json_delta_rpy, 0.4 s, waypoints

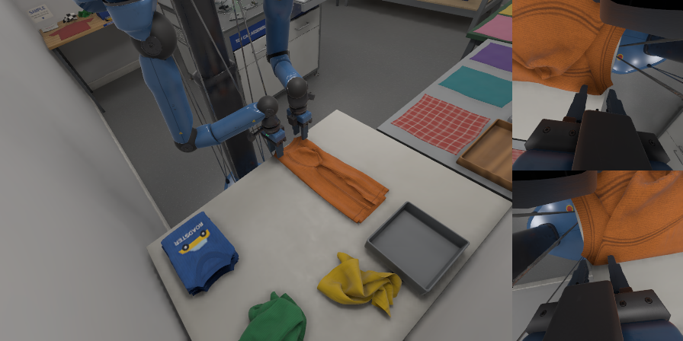R 223 11 33, 5 0 -100, 100 0 5, 38. L 223 148 34, 5 0 -100, -100 0 -5, 38. Base. Camera 790 -385 796, -56 28 -78, 61 78 -16

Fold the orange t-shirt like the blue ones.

{"right": {"position": {"x": -5.9, "y": 1.8, "z": -14.8}, "rotation": {"roll": 0.0, "pitch": 0.0, "yaw": 0.3}}, "left": {"position": {"x": -3.4, "y": -1.6, "z": -10.8}, "rotation": {"roll": -0.1, "pitch": 0.0, "yaw": 0.0}}, "base": {"forward": 0.0, "left": -0.1, "turn_left": 0.0}}
